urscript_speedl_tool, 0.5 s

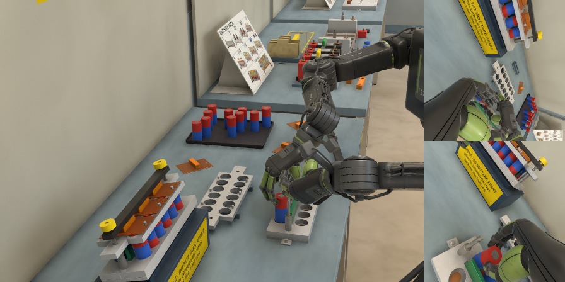R 145 733 1292, -1 100 1, -97 -1 -23, 24, tips 15 29 124, 24 66 125, 7 68 125, -10 43 56, -22 42 51. L 160 579 1156, -6 -1 100, 62 -78 3, 46, tips 15 -16 124, 24 -77 125, 6 -77 125, -10 -40 66, -21 -39 60. Base. Camera 822, -2 40 91, 100 4 0

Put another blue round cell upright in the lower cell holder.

speedl(in_tool([0.000, 0.001, 0.030, 0.01, 0.00, 0.00]), a=5) # right
rq_move(232) # right
set_thumb([0.000, 0.000, 0.000]) # right
set_index([0.000, 0.000, 0.000]) # right
set_middle([0.000, 0.000, 0.000]) # right
set_ring([0.000, 0.000, 0.000]) # right
set_little([0.000, 0.000, 0.000]) # right
speedl(in_tool([0.000, 0.000, 0.000, 0.00, 0.00, 0.00]), a=5) # left
rq_move(133) # left
set_thumb([0.000, 0.000, 0.000]) # left
set_index([0.000, 0.000, 0.000]) # left
set_middle([0.000, 0.000, 0.000]) # left
set_ring([0.000, 0.000, 0.000]) # left
set_little([0.000, 0.000, 0.000]) # left
set_base([0.000, 0.000, 0.000])
